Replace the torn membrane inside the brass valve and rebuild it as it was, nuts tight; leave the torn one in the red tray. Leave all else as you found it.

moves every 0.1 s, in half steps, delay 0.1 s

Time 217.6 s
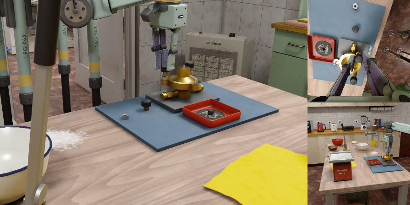C521 R513565484500600500426500567021e528520572

R501500501500618500500e499496501
R501500501499614499500
R501500501499596499500e500502500
R501500501500574500500e496486502
R501500501500542500500
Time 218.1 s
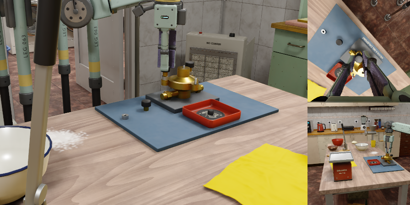C521 R513565484500600500522500598021e528520572

hold
hold
hold
R501500501500474500510
R501500501500444500507
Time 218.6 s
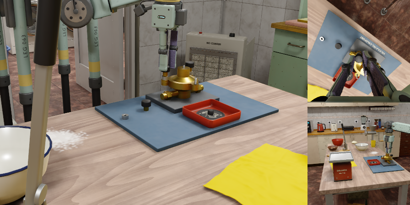C521 R513565484500600500533500594021e527519573

R500500500500412500500
R500500500500394500500
R500500500500386500500
R500500500500384500500e493482502
R500500500500382500500e496490502
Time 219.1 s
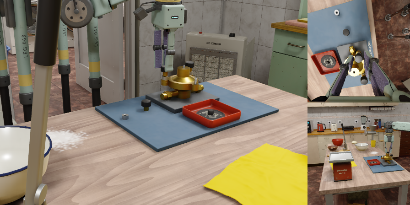C521 R513565485500600500452500587028e525511574

R501500499500382500500e501504499
R500500500500384500500e499496499
R500500500500380500500e500500500
R500500500500382500500e499496501
R500500500500384500500e501504499
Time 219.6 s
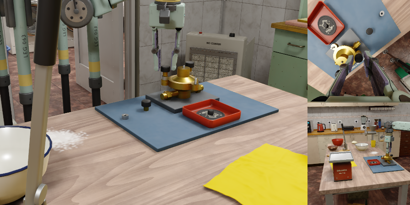C521 R513565485500600500400500502028e524510574

R500500500500382500500e500500500
R500500500500384500500e501504499
R500500500500382500500e500500500
R500500500500382500500e501504499
R500500500500382500500e500500500
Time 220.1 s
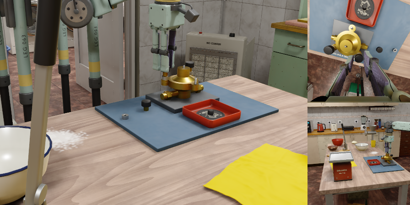C521 R513565485500600500448500415028e524511574

R500500500500382500500e501504499
R500500500500382500500e500500500
R500500500500386500500e496490502
R500500500500406500500e500500500
R500500500500430500485e503508500
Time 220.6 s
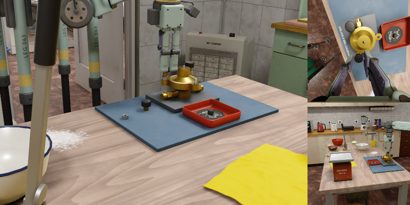C521 R513565485500600500545500411028e524510574

R500500500500484500500
R500500500500536500500
R500500500500580500500
R500500500500604500500
R500500500500614500500
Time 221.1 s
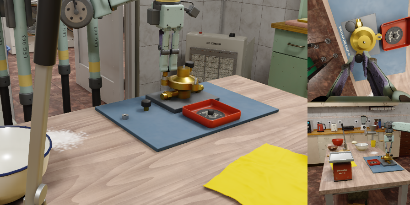C521 R513565485500600500529500404021e526514574

R500500500500616500491
R500500500500618500500e504512496
R500500500500618500500
R500500500500618500500e497490503
R500500500500618500500
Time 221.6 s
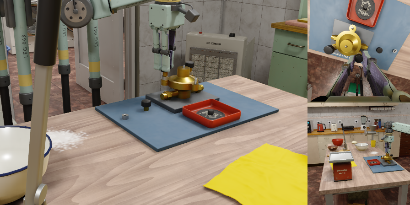C521 R513565485500600500433500426021e528520572

R499500501500618500500e499496501
R499500501500616500500e499496501
R499500501500618500500e500500500
R499500501500618500500e499496499
R499500501500618500500
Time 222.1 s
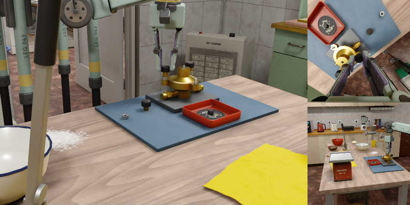C521 R513565484500600500402500521021e528520572

R499500501500618500500e500502500
R500500500500616500500e500498500
R500500500500616500500e500500500
R501500501500620500500e499496501
R501500501500616500500
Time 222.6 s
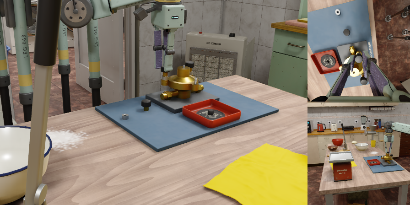C521 R513565484500600500469500595021e528520572

R501500501499598499500e499496504
R501500501500570500510e496486504
R500500500500518500507
R500500500500468500500
R500500500499428499500
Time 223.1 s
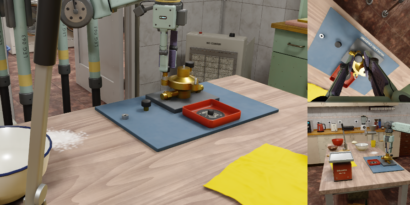C521 R513565485500600501523500597028e527518572

R500498500499406499500
R500500500500398500500e485458508
R500500500500396500500e490476505
R500500500500396500500e497494503
R500500500499396501500e499498501
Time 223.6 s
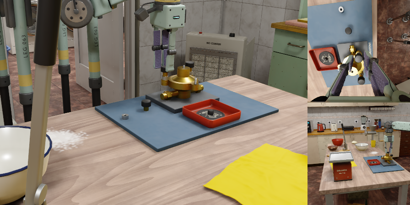C521 R513565485500600500450500587028e524511574

R500500500500394500500e501502501
R500500500500396500500
R500500500500396500500e503506500
R500500500500394500500
R500500500500398500500e501504499
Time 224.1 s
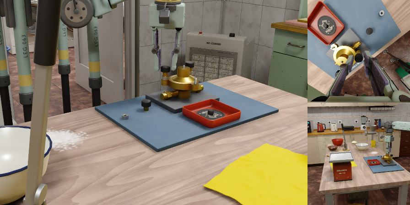C521 R513565485500600500401500512028e524510574

R500500500500398500500e500502500
R500500500500414500500
R500500500500436500485
R500500500500486500500
R500500500500536500500
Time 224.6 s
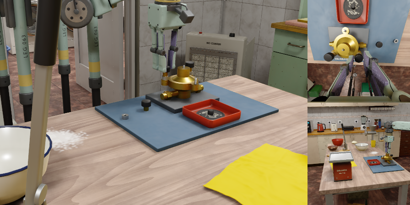C521 R513565485500600500423500436024e524509574

R500500500500576500500
R500500500500596500500
R500500500500606500500
R500500500500608500500
R500500500500608500500
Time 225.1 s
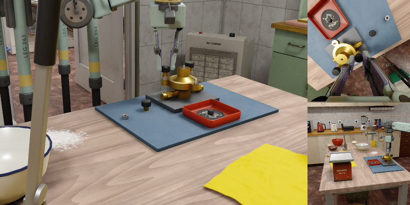C521 R513565485500600500400500496021e526515573

R499500499500608500500e505516497
R499500499500610500500e503508497
R500500500500606500500e503508500
R500500500500590500500e497492503
R500500500500570500500
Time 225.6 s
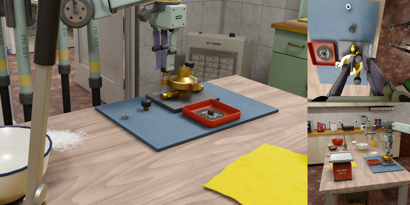C521 R513565484500600500444500583021e528520572

R500500500500542500500e499496501
hold
hold
hold
R499500501500528500500
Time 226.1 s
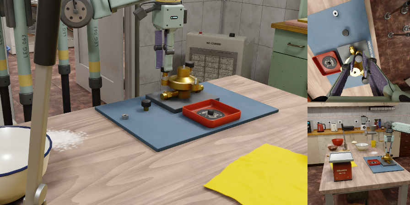C521 R513565485500600500465500594021e527519573

R499500501500558500500
R500500500500588500500e500500500
R500500500500602500500e499496499
R500500500500596500500
R500502500500576500500e501506499
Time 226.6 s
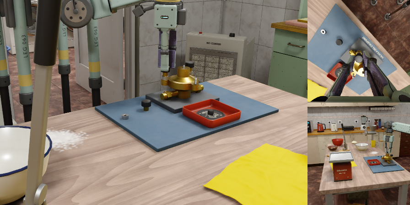C521 R513565484500600500525500597021e527520572

R500502500500546500500
hold
hold
hold
R500502500500502500510
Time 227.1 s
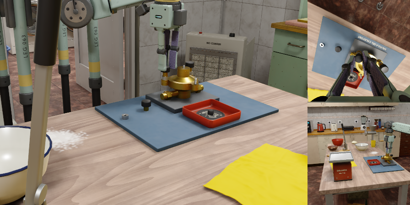C521 R513565484500600499550500587021e528520572

R500502500500502500506
hold
hold
R500490500
R500476500
